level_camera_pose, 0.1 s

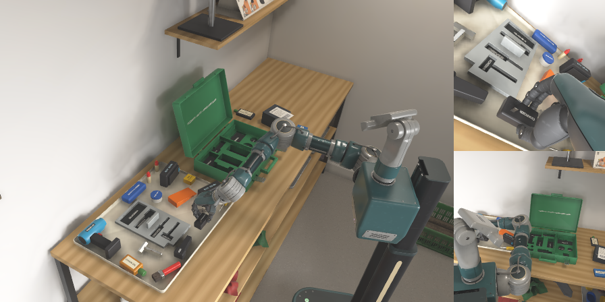R -8 1198 1080, 0 100 -1, -86 0 52, 28, tips 15 25 124, 23 68 125, 7 68 125, -10 40 61, -21 40 55. Base. Camera 1284, 4 62 78, 100 -7 0
R498800520500600499414500552028t500500500i500500500m500500500r500500500l500500500 B500500500

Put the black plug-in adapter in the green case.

R504791530503600496414505551013t502528491i498486496m499487495r500500498l500500499
